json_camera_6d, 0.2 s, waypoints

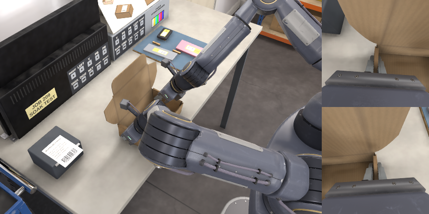R -7 -39 1176, -52 30 80, 54 -61 59, 13. L -118 96 1063, -50 33 80, 53 -61 59, 9. Base. Camera 875, 3 -68 -74
{"right": {"position": [-0.007, -0.039, 1.176], "rotation": [-0.661, -0.735, -0.155, 0.537, -0.607, 0.586], "gripper": 0.013}, "left": {"position": [-0.118, 0.096, 1.063], "rotation": [-0.679, -0.722, -0.131, 0.535, -0.609, 0.586], "gripper": 0.009}, "base": [0.000, 0.000, 0.000]}

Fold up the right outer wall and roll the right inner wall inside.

{"right": {"position": [-0.005, -0.040, 1.183], "rotation": [-0.664, -0.733, -0.146, 0.544, -0.608, 0.578], "gripper": 0.000}, "left": {"position": [-0.118, 0.094, 1.065], "rotation": [-0.665, -0.731, -0.152, 0.537, -0.610, 0.582], "gripper": 0.000}, "base": [0.000, 0.000, 0.000]}
